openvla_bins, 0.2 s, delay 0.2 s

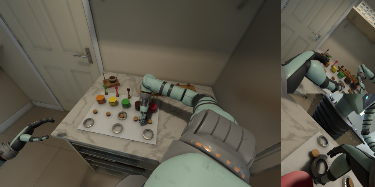R 21 134 668, -3 73 68, -29 64 -71, 70, tips 13 0 105, 18 81 106, 3 84 105. L -383 145 469, 95 -16 27, 30 65 -69, 68, tips 13 1 104, 18 -80 105, 4 -80 105. Base. Head -48 41. Camera 588, 3 -73 -68

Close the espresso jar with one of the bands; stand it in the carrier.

128 130 130 128 128 128 225 128 125 127 128 129 127 128 127 128 128 128 128 128 128 128 216 128 128 128 128 128 128 128 128 128 128 128 128 128 128
